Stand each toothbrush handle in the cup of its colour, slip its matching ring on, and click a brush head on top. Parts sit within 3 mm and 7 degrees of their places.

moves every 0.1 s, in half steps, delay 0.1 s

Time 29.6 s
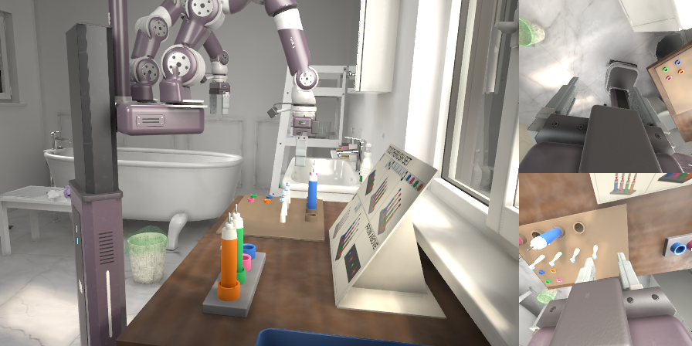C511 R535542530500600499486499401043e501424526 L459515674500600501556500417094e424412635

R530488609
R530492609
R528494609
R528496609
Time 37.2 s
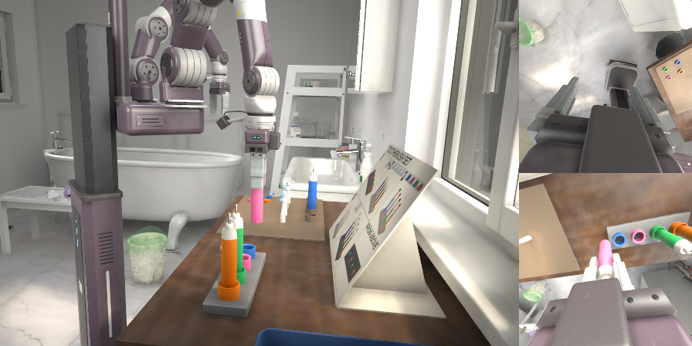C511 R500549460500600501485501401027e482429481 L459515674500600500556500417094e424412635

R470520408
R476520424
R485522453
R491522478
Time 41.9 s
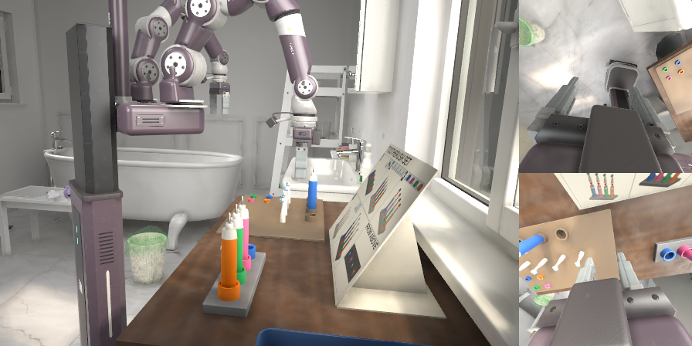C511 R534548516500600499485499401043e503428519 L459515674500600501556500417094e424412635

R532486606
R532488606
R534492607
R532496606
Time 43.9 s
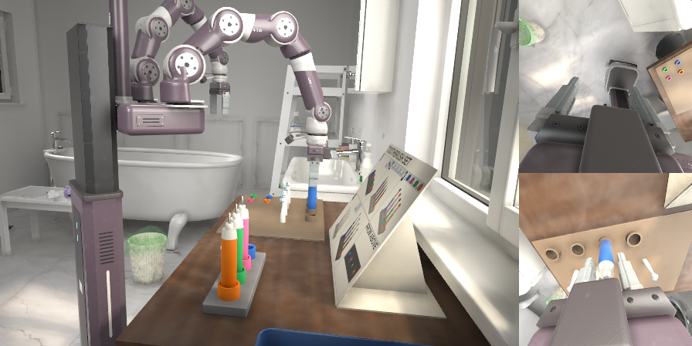C511 R548568558499600500485500401043e515450547 L459515674500600501556500417094e423412635

hold
hold
R498498499
R498498499500500500479
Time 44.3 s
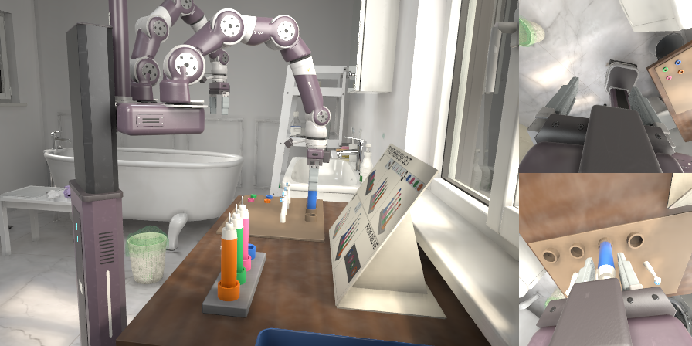C511 R547569558500600500485500401043e515451547 L459515674500600501556500417094e423412635

hold
hold
hold
hold
R498498499500500500493
R498498499500500500504
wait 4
R498476499
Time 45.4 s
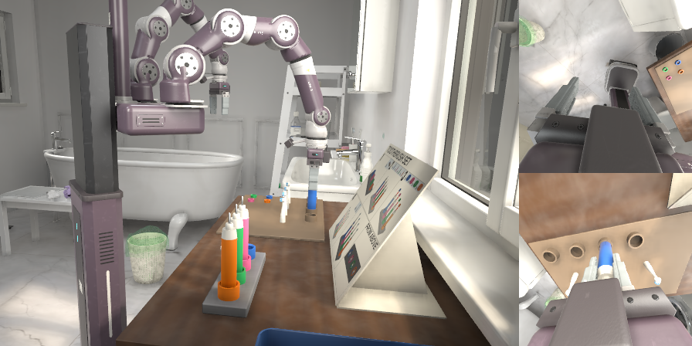C511 R547569558500600500485500401027e515451547 L459515674500600501556500417094e423412635

R499454497
R495444487
R491446472
R485452447
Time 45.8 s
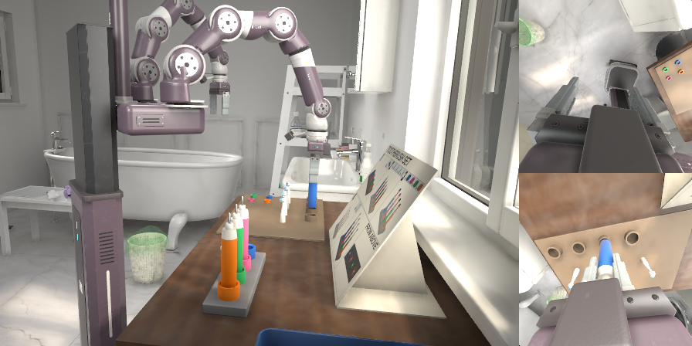C511 R547558555500600500485500401027e512442544 L459515674500600500556500417094e423412635

R477460423
R470470408e491460445 Le502504501
R465478401
R458486401
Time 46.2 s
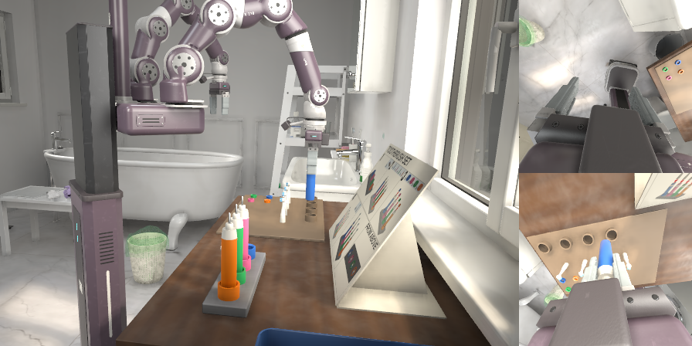C511 R541552537500600501485501401027e508433532 L459515674500600500556500417094e423413635

R454492401
R452496404
R451498406
R447500406
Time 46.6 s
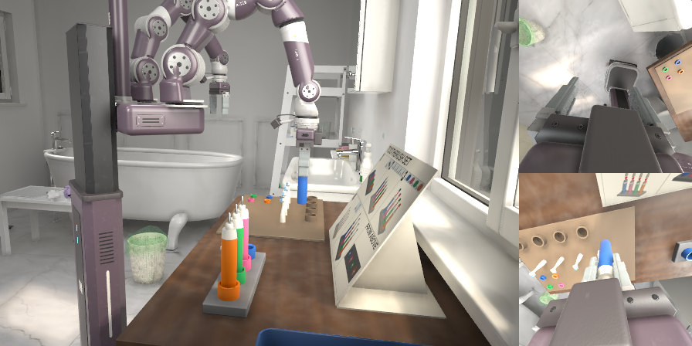C511 R532551519500600501485500401027e504430519 L459515674500600500556500417094e423413635

R446500408
R444500407500500500500
R444500407
R443500409
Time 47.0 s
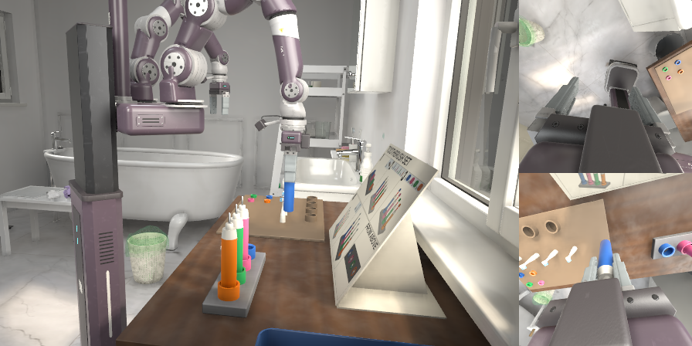C511 R519551496500600501485501401027e498428504 L459515674500600500556500417094e423413635

R443500409
R444500407
R446502408
R444504407
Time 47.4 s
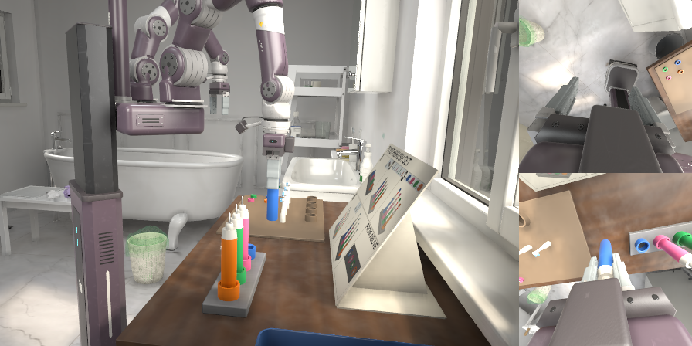C511 R509552479500600501485501401027e490429490 L459515674500600500556500417094e423413635

R445504410
R455506423
R463508438
R478514463
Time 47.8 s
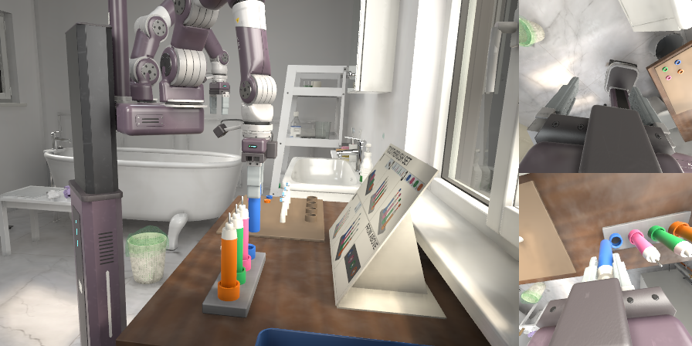C511 R498553461500600501485501401027e483431479 L459515674501600501556500417094e423413635

R490518484
R495512496
hold
hold
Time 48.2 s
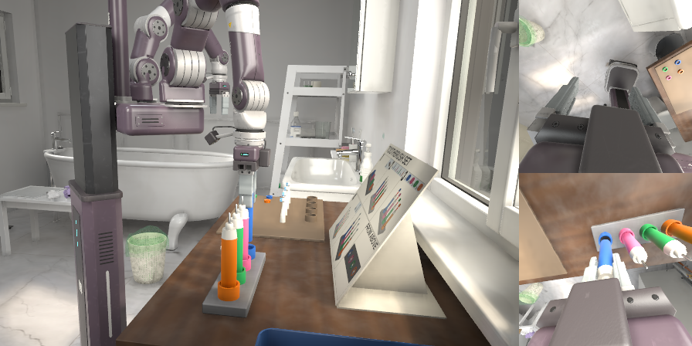C511 R496556458500600500485500401027e483434477 L459515674500600501556500417094e423413635

hold
R499510502
R501520503
R500522500
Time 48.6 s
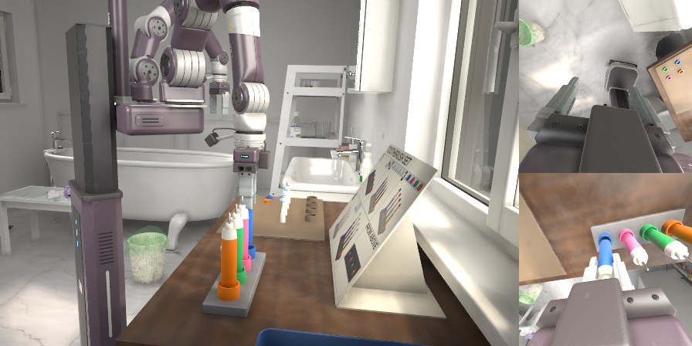C511 R497559458500600500485500401027e483436476 L459515674501600501556500417094e423413635

R500520500
R497518501
R497516501
R497516501
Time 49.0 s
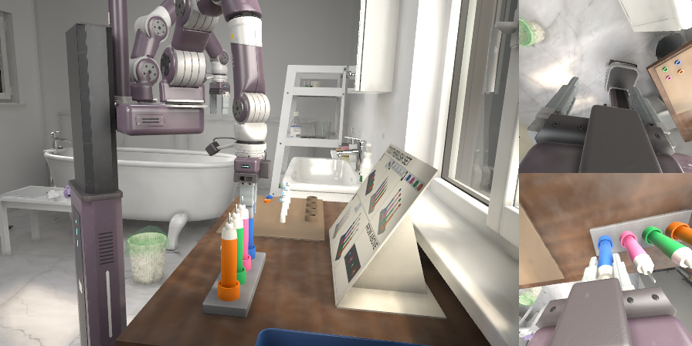C511 R497563458499600500485500401027e485440474 L459515674500600501556500417094e423413635

R499514502
R499508502
hold
hold
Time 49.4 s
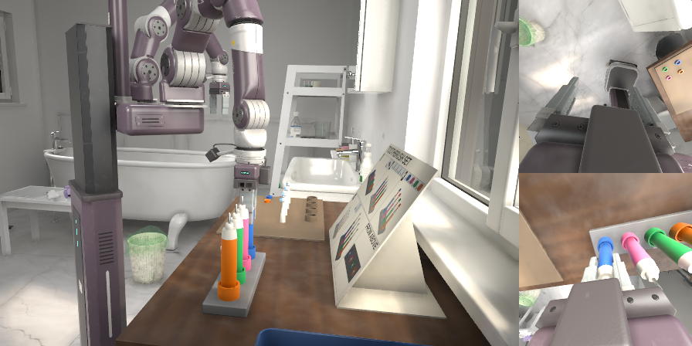C511 R497566458500600500485500401027e485442474 L459515674500600501556500417094e423413635

R497498501501500498516
hold
R497498501500500500500
hold
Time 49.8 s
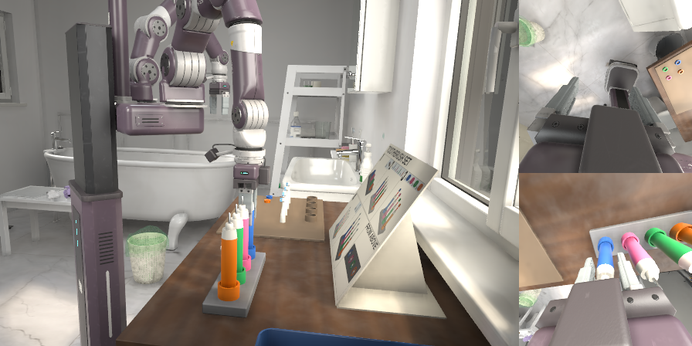C511 R497566458500600500485500401043e485442473 L459515674500600501556500417094e423413635

R495498502
R477496507
R460492514
R457490535
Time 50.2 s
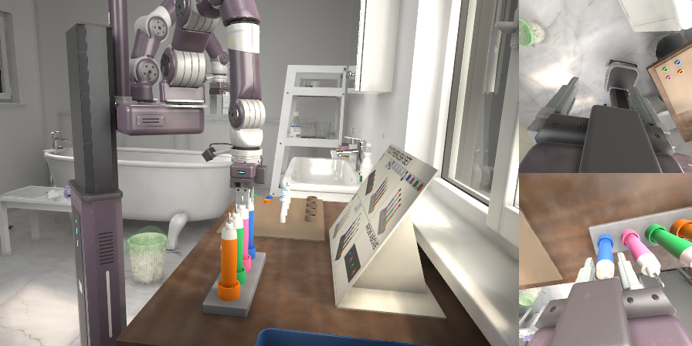C511 R493565460500600500485500401043e483440473 L459515674500600501556500417094e423413635

R464490558
R481490582
R499492597
R512496605
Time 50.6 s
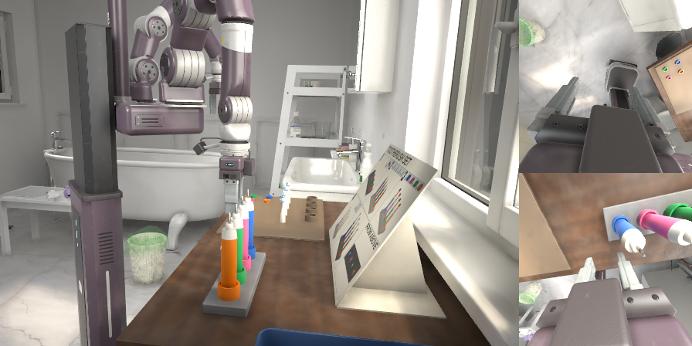C511 R488563476500600500485500401043e485437480 L459515674501600501556500417094e423413635

R520498607
R523502606500500500500
R521504605
R523508606
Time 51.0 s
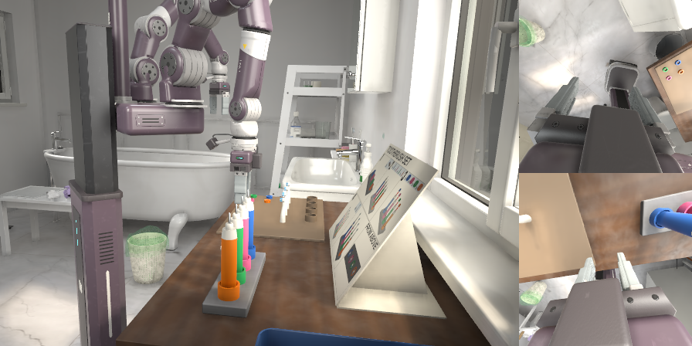C511 R494564502500600499485499401043e497437498 L459515674500600501556500417094e423413635

R523510606
R521510605
R521512605
R521514605
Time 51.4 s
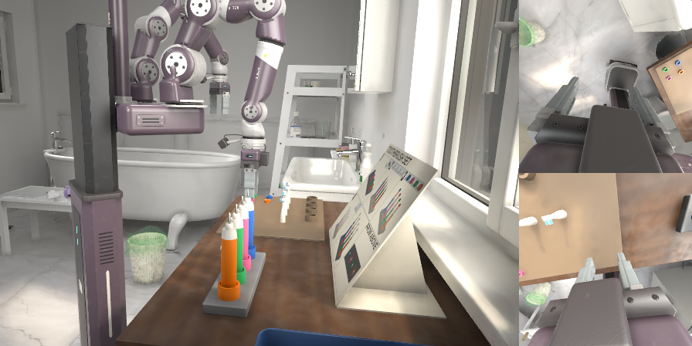C511 R499566522500600499485499401043e505440522 L459515674500600501556500417094e423413635

R521514605
R521516605
R518516606
R518518606
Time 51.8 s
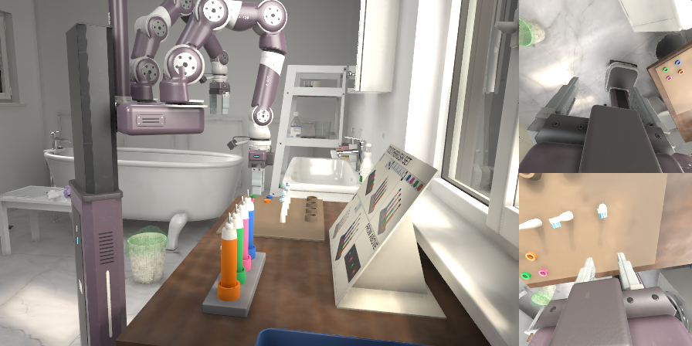C511 R504570548500600500485500401043e505443546 L459515674500600501556500417094e423413635

R518518606501500498500
R517520603e487522583 Le502502501
R519522604
R520524607
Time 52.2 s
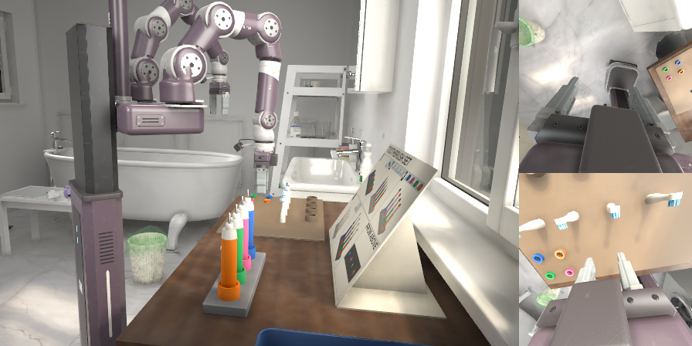C511 R507575568500600499485500401043e502448564 L459515674500600501556500417094e423413635

R519524604e476534555 Le502502501
R517524594
R515524580
R509526551
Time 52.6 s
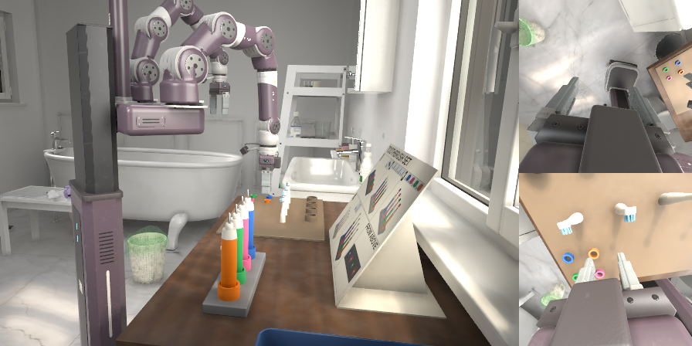C511 R511581590500600499485499401043e498456575 L459515674501600501556500417094e423413635

R504524524
R502514510
hold
hold
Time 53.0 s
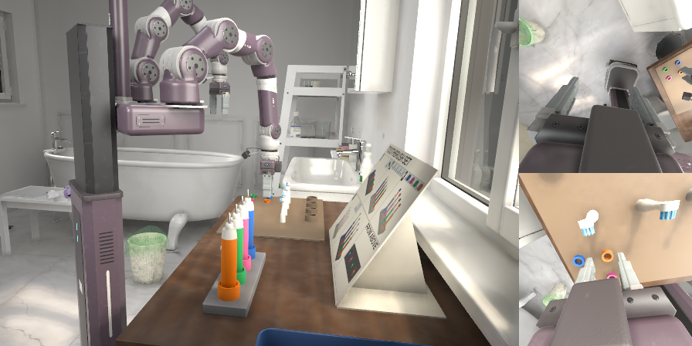C511 R512584592500600500485500401043e498460577 L459515674501600500556500417094e423413635

hold
R499500497
R499502497
R500512496
R499520493
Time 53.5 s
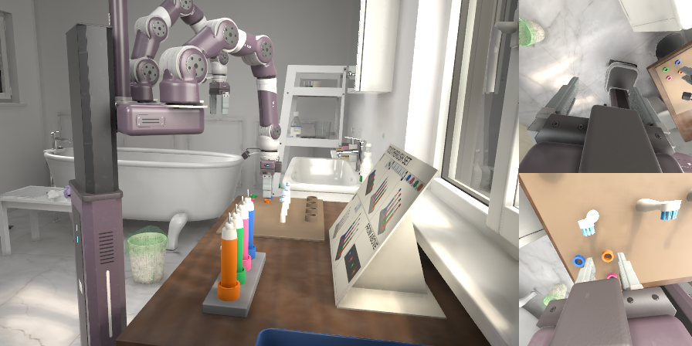C511 R512585591500600500485500401043e498461577 L459515674501600500556500417094e423413635

R497522492
R498518495
R499510497
hold
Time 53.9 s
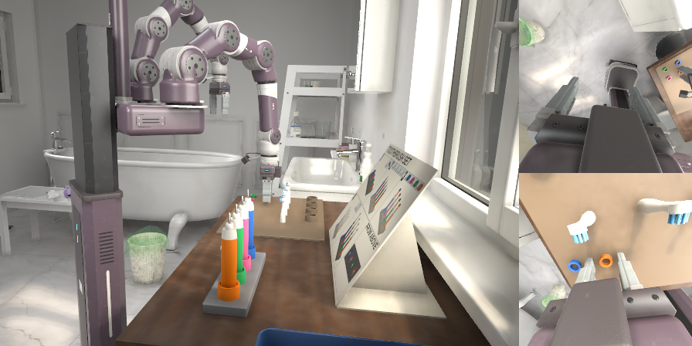C511 R511589590500600500485500401043e499465577 L459515674501600500556500417094e423413635

hold
R499498497500500500476
hold
hold
